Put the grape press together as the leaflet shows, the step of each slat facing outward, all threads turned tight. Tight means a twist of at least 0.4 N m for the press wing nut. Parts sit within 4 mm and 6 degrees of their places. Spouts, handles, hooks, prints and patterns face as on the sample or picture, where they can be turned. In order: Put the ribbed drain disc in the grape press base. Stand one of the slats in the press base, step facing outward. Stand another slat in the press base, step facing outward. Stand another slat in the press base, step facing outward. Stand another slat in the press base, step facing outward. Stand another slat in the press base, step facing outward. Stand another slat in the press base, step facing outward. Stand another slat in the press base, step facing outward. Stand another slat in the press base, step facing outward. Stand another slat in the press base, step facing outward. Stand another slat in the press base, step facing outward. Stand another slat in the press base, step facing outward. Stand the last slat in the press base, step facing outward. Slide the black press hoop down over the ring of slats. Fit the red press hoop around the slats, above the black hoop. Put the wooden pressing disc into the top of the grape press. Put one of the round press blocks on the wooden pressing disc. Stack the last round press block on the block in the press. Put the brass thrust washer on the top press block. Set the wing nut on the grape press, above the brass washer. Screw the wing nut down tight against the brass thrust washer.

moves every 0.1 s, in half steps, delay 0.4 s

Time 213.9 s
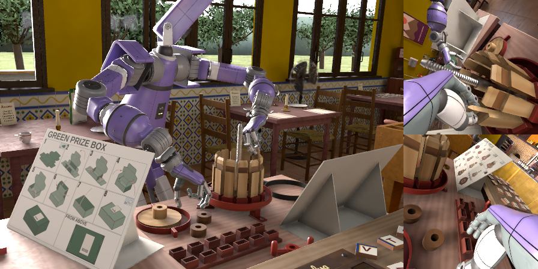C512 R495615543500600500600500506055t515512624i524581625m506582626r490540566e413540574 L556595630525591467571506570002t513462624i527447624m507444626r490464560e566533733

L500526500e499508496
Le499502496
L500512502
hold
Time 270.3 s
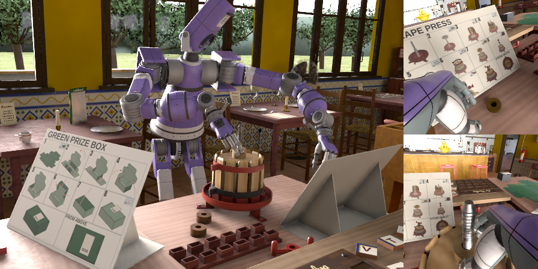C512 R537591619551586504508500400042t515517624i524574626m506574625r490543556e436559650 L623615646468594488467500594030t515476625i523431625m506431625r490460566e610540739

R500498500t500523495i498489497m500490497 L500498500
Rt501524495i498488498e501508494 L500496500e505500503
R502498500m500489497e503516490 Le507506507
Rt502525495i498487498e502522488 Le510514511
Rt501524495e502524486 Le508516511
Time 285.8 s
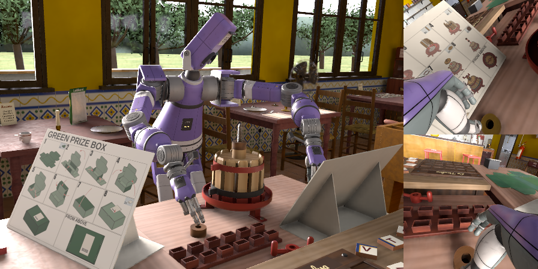C512 R501631560540591503508500400072t515503625i524590626m506590626r490540566e439576645 L611622625500600500492500600030t515476625i523431625m506431625r490460566e608550719

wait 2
R498516502e500500500
R496532503
R496542501
R498546502
R498540502
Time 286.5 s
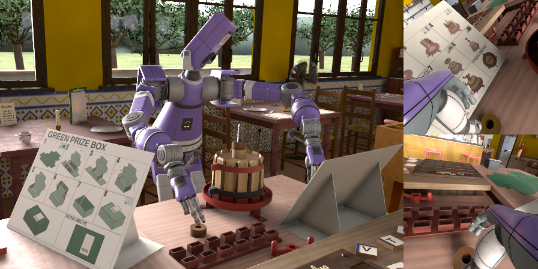C512 R501630559540591503508500400072t515503625i524590626m506590626r490540566e439576645 L611622625500600500492500600030t515476625i523431625m506431625r490460566e608550719

R500532500
R500518498
R500508500
hold
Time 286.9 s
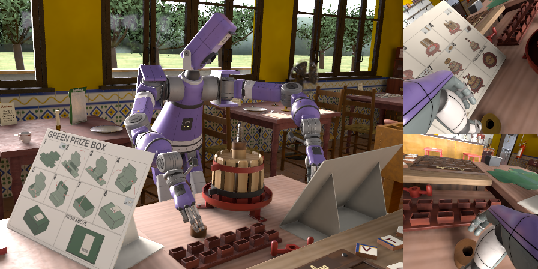C512 R501638560540591504508500400072t515503625i524590626m506590626r490540566e442579646 L611622625500600500492500600030t515476625i523431625m506431625r490460566e608550719

hold
hold
hold
Rt500505500i500495500m500494500
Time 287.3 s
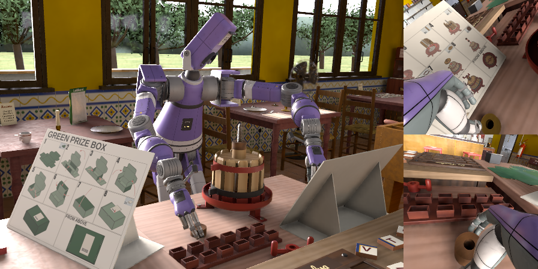C512 R501643560540591503508500400072t515503625i524590626m506590626r490540566e444581647 L611622625500600500492500600030t515476625i523431625m506431625r490460566e608550719

Rt500510500i500490500m500489500
Rt500511500i500489500m500488500
Rt500510500i500489500m500493500
Rt500508500i500495500m500494500
Rt500499500i500499500m500499500
Rt501514498i499492499m500492498r500500499
Rt503531492i498484497m499485495r500500497
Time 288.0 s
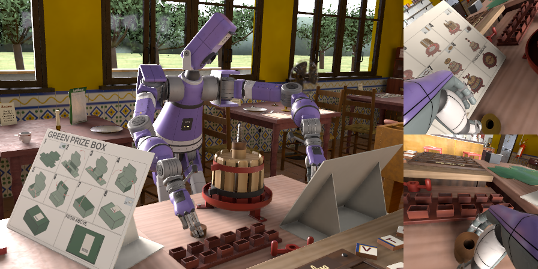C512 R501643560540591503508500400054t515512625i524581626m506580626r490540566e444581647 L611622625500600500492500600030t515476625i523431625m506431625r490460566e608550719

Rt504543485i498478494m499480492
Rt504539487i498479495m499481493r500500497
Rt503538488i498478495m500479493r500500497
Rt502533491i498481496m500482495
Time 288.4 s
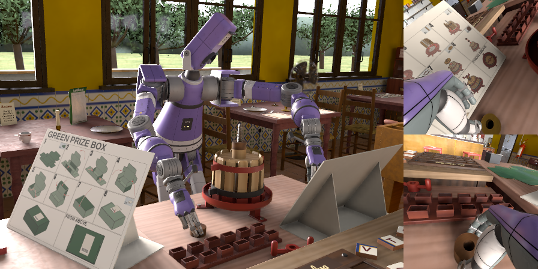C512 R501643560540591503508500400045t515515625i524577626m506575625r490540565e444581647 L611622625500600500492500600030t515476625i523431625m506431625r490460566e608550719

R500492500t501526493i498485497m500485496r500500497
R500478500t501519496i499489498m500489497
R500452500t500514498i499491499m500492498r500501497
R503424504t500511499i499493499m500494499
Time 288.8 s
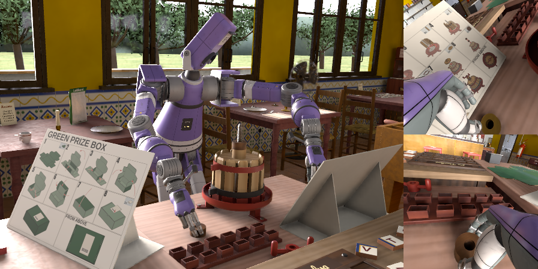C512 R501643560540591503508500400043t515517624i524575625m506574625r490540561e444581647 L611622625500600500492500600030t515476625i523431625m506431625r490460566e608550719

R508410515t500510499i499494499m500495499r500501498
R517406532t501514498m500494499r500501499e449466493
R523414545t501520497i499491499m500492498r500501499e455466494
R528414553502502500500t502526495i499488498m500489497r500501499
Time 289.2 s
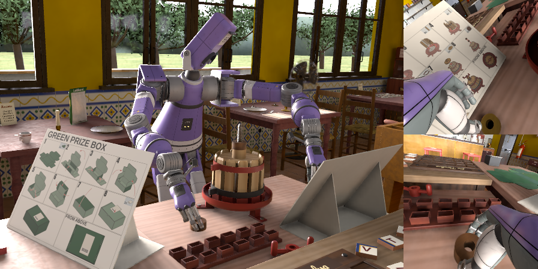C512 R501636560540591503508500400045t515515624i524575626m506574625r490541558e441579646 L611622625500600500492500600030t515476625i523431625m506431625r490460566e608550719

R530416554t502528494i499487497m500487496
R530416554t502526494m500488496
R530416554502500500500t502524495i498488498
R530414556t502523496i498489498m500489497
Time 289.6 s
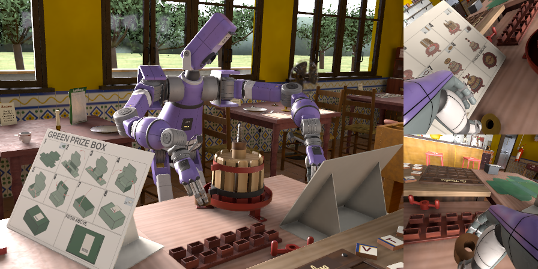C512 R505616568540591503508500400045t515515624i524575626m506574626r490542556e431572644 L611622625500600500492500600030t515476625i523431625m506431625r490460566e608550719

R528418555t502522496e503462492
R528416553502500500500t501521496m500490497
R530416554502502500500t501520496i499490498
R530418554t501519497m500491498
